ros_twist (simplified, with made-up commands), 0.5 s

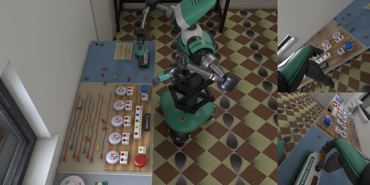R 411 -52 67, 0 0 -100, 30 95 0, 27, tips 15 26 124, 24 68 125, 6 69 125, -10 43 56, -22 42 51. L 359 375 245, 0 0 -100, -97 26 0, 96, tips 15 12 123, 21 -106 124, 4 -106 125, -13 -107 122, -28 -104 102. Base. Camera 708 1504 1563, -10 -63 -77, -98 20 -4

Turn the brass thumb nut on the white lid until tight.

right_twist: {linear: {x: 0.001, y: -0.002, z: -0.001}, angular: {x: 0.00, y: 0.02, z: 1.85}}
right_gripper: {position: 0.030}
right_thumb: {thumb_x: 0.000, thumb_y: -0.002, thumb_z: 0.000}
right_index: {index_x: 0.000, index_y: 0.002, index_z: 0.000}
right_middle: {middle_x: 0.000, middle_y: 0.000, middle_z: 0.000}
right_ring: {ring_x: 0.001, ring_y: -0.004, ring_z: 0.010}
right_little: {little_x: 0.000, little_y: -0.004, little_z: 0.014}
left_twist: {linear: {x: 0.000, y: 0.000, z: 0.000}, angular: {x: 0.00, y: 0.00, z: 0.00}}
left_gripper: {position: 0.096}
left_thumb: {thumb_x: 0.000, thumb_y: 0.000, thumb_z: 0.000}
left_index: {index_x: 0.000, index_y: 0.000, index_z: 0.000}
left_middle: {middle_x: 0.000, middle_y: 0.000, middle_z: 0.000}
left_ring: {ring_x: 0.000, ring_y: 0.000, ring_z: 0.000}
left_little: {little_x: 0.000, little_y: 0.000, little_z: 0.000}
cmd_vel: {linear: {x: 0.000, y: 0.000}, angular: {z: 0.000}}
